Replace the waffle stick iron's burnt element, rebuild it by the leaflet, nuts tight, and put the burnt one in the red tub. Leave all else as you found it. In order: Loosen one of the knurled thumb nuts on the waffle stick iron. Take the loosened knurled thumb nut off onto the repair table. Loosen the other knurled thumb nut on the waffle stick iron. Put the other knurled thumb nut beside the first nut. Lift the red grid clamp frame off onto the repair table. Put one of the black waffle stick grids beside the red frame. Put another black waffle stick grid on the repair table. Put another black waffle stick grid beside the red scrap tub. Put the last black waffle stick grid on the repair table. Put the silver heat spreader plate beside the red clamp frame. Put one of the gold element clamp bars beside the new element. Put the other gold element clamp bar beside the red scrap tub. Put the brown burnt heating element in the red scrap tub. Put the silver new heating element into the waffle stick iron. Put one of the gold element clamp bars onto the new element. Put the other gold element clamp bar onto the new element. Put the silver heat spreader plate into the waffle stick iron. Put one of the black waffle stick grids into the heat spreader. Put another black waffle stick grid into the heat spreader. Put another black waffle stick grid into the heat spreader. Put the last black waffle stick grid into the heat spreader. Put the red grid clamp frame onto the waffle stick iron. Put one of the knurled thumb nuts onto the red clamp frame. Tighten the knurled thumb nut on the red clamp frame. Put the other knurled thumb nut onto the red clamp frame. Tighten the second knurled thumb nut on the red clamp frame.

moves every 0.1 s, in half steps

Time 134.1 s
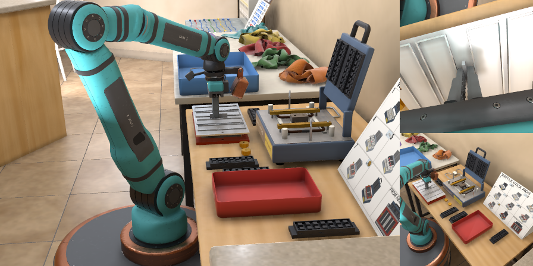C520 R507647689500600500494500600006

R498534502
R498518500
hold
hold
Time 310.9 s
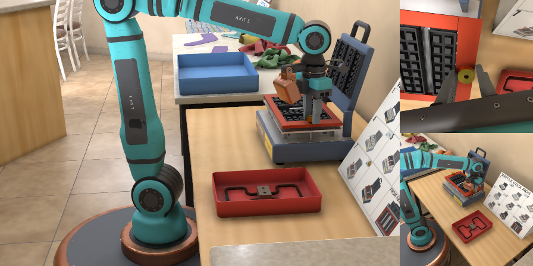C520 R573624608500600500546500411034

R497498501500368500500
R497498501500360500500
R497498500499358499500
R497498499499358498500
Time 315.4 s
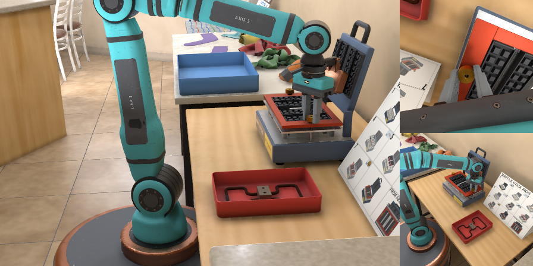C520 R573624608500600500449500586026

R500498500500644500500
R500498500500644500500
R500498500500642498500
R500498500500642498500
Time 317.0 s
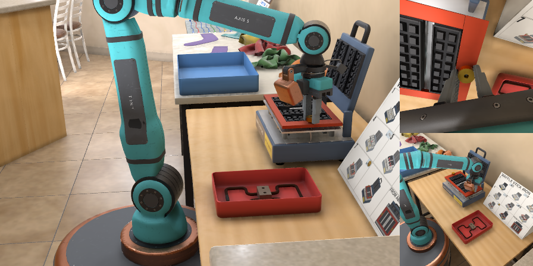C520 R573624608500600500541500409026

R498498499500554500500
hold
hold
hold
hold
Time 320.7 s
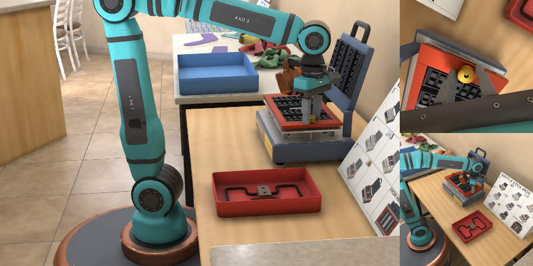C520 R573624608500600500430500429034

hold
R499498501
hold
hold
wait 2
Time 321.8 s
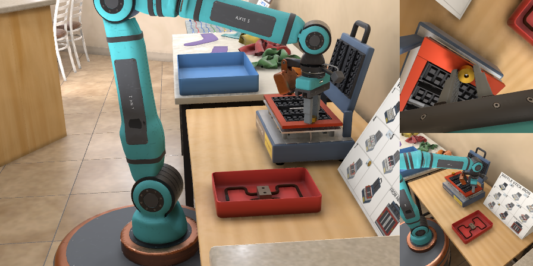C520 R573624608500600500436500423026

R500498500502568499500
R500498500499608498500
R499498501499632499500
R499498502501640498500
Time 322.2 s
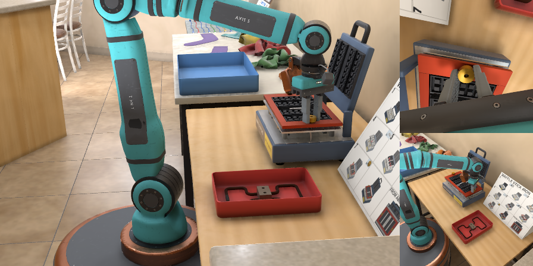C520 R573624608500600500407500462026

R500498500501644498500
R500498500500644498500
R500498500500642498500
R500498500500642498500
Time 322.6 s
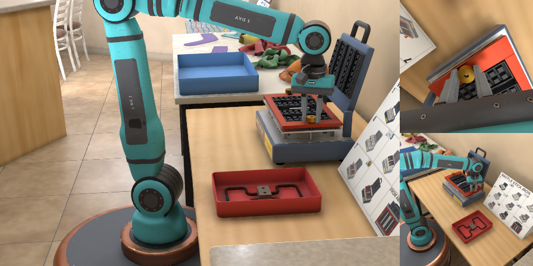C520 R573624608500600500409500542026

R500498500499642498500
R500498500499642498500
R500498500499642499500
R500498500500642500500
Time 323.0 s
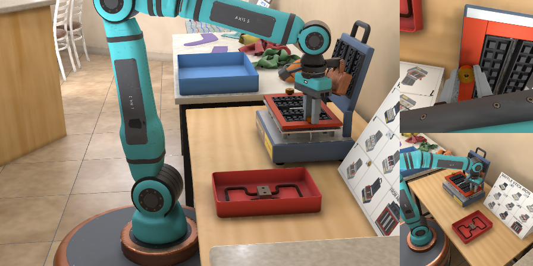C520 R573624608500600500468500595026

R500498500500644500500
R500498500500644500500
R500498500500642500500
R500498500500642500500
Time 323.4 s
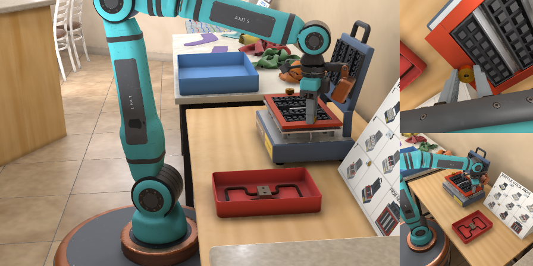C520 R573624608500600500547500588026

R500498500500642500500
R500498500500644500500
R500498500500644500500
R500498500500642500500
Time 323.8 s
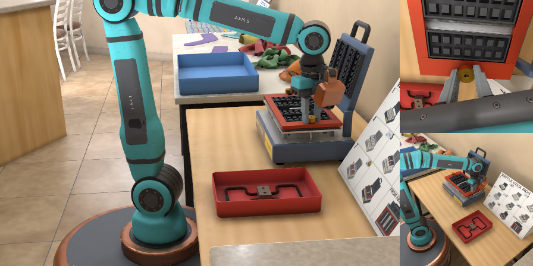C520 R573624608500600500597500526026

R500498500500642500500
R500498500500642500500
R500498500500644500500
R500498500500644500500
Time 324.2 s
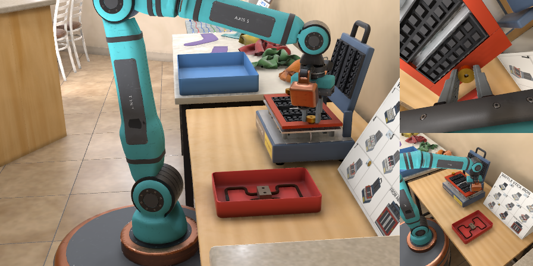C520 R573624608500600500585500448026

R500498500500644500500
R500498500500620500500
R500498500500576500500
R498498499500536500500
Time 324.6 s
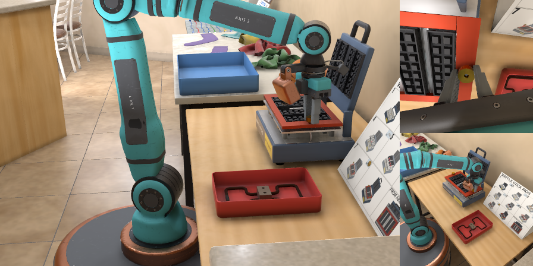C520 R573624608500600500532500405026

hold
hold
hold
R498498499500502500516
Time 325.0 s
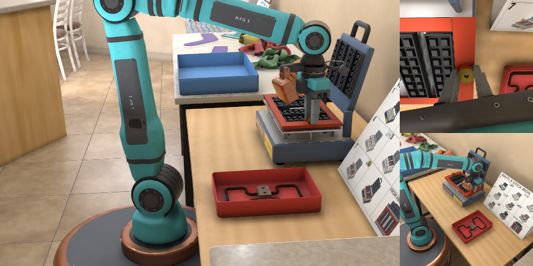C520 R573624608500600500528500404026

hold
hold
hold
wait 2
R499486502
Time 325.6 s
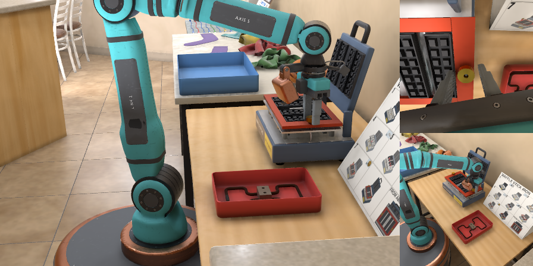C520 R573624608500600500527500404042

R499470504501498498500
R499446512501484498500
R496430528500464500500
R493424558500440500500
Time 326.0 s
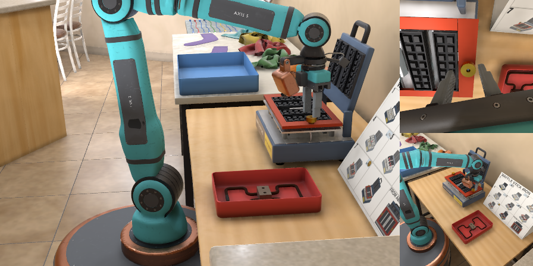C520 R573617610500600500534500406042

R491430588500424500500
R491444613500414500500
R490460626500410500500
R491476632500410500500
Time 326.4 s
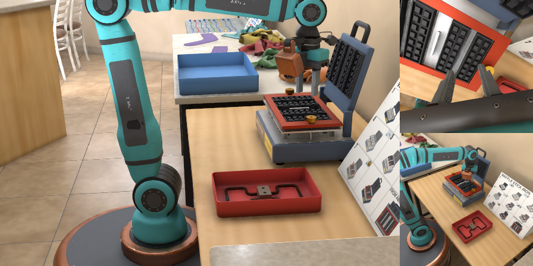C520 R572607626500600499572499431042

R490488634501410501500
R490500636503408500500
R490508636503408501500
R488516635502408499500
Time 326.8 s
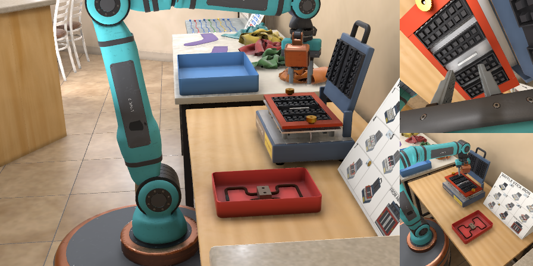C520 R571607648500600499597500477042

R489524634502410500500
R490532632502412500500
R491536622502416500500
R493532600502430500500
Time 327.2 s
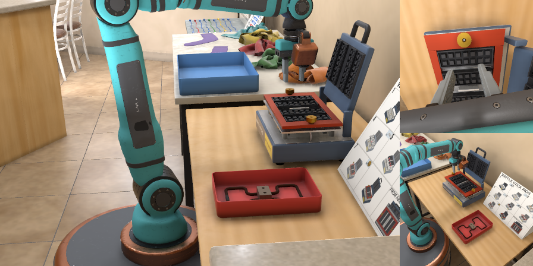C520 R569611670500600499596500527042

R492526573502448499500
R495516541502470501500
hold
hold
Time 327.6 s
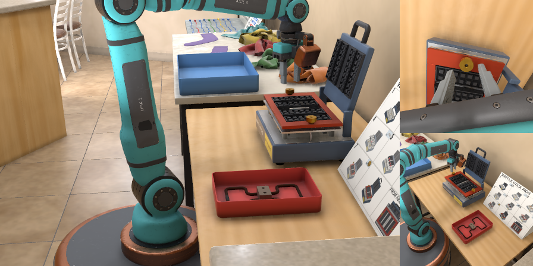C520 R569615679500600499587500549042

hold
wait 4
R497498498
hold
hold
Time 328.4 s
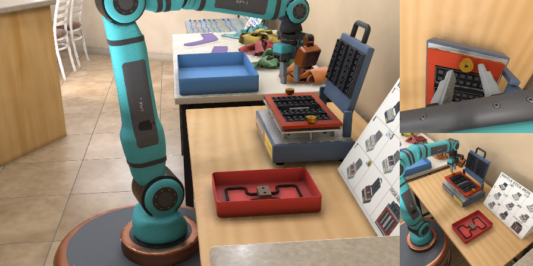C520 R569615679500600500587500549042

R498512499
R498526499
R498538499
R498538499
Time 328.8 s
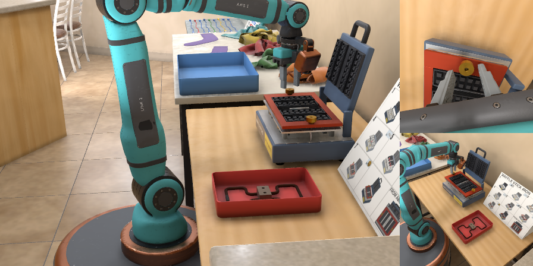C520 R569619679500600500587501549042

R498532499
R498526499
hold
R498506499
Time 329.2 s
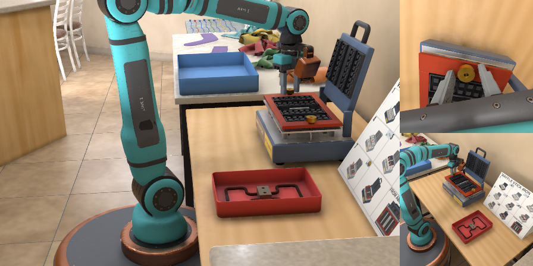C520 R569624679500600500587500549042

hold
R498498499501500498460
R497498501501500498460
R497498501500500500462
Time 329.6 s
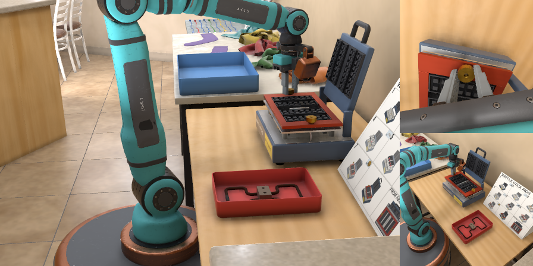C520 R569624679500600500587500549027

R497498501500500500500
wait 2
R497498501500530500500
R497498501500562500500
R498498499500588500500
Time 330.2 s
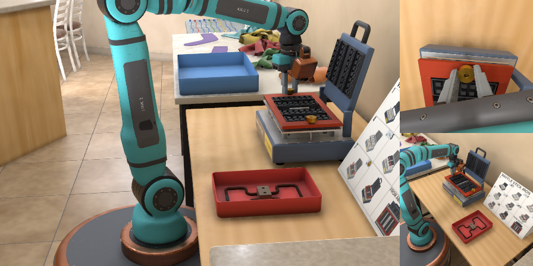C520 R569624679500600500593500537027

R498498499500596500500
R498498499500600500500
R498498500500594500500
R498498498500568500500
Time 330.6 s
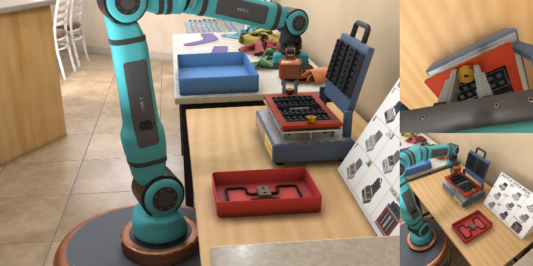C520 R569624679500600500598500479027

R498498498500538500500
hold
hold
hold
hold
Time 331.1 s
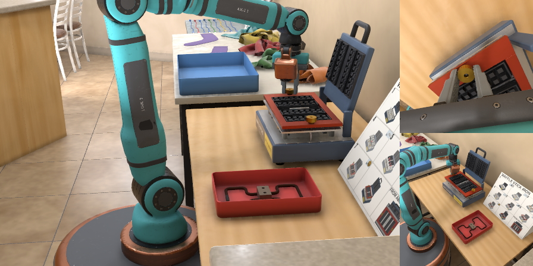C520 R569624679500600500595500469027

R498498501500502500515
hold
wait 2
R497496499
hold
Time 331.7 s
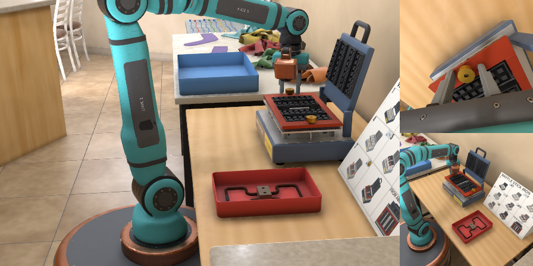C520 R569624679500600500595500468042

hold
hold
R494478496
R487454492500500500518
R466426480
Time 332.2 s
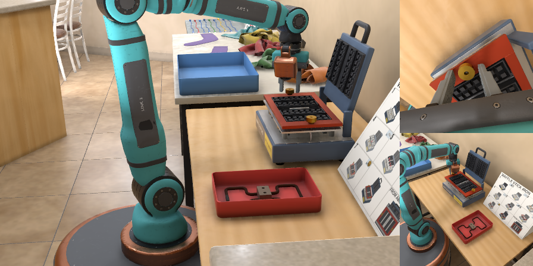C520 R568621679500600500595500468052

R444410466
R422406450
R409408442
R399416437
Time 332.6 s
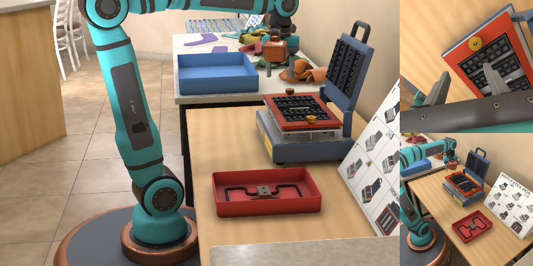C520 R558607672500600500595500468060

R396422436
R393430435500500500500
R399436437
R415448448
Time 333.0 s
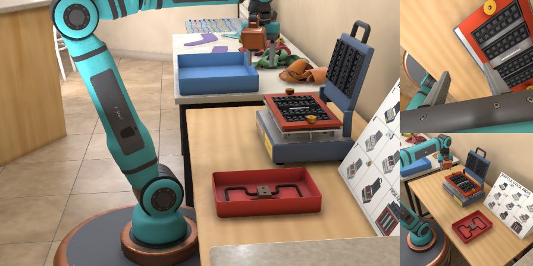C520 R541595661500600500595500468060

R437462462
R463478479
hold
hold
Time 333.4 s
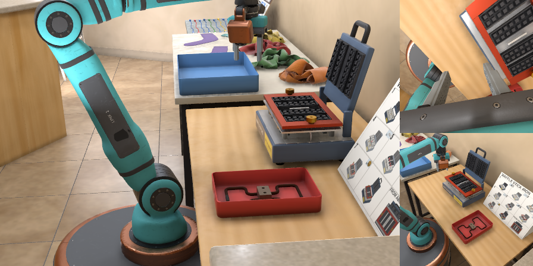C520 R532590656500600500595500468060

hold
hold
R498498501
hold
R499498503
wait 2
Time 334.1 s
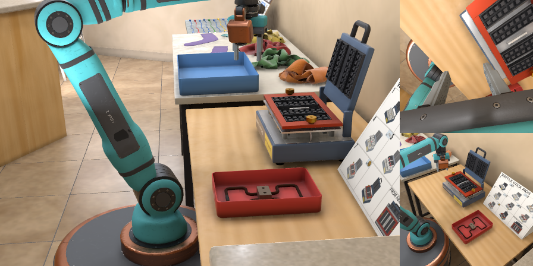C520 R532590656500600500595500468060

hold
hold
hold
hold
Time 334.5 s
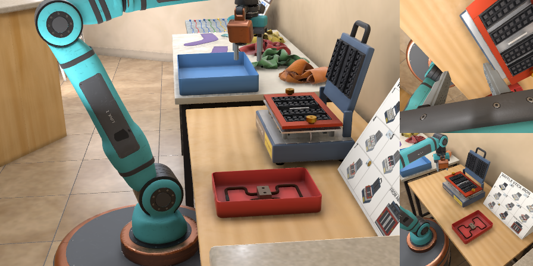C520 R532590656500600500595500468060

hold
hold
hold
hold
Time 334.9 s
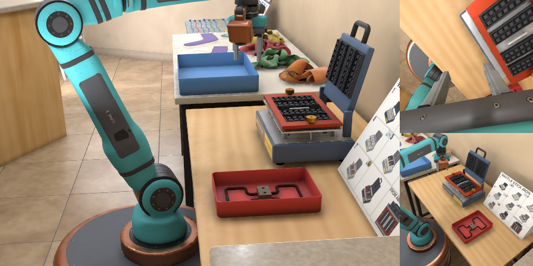C520 R532590656500600500595500468060

done
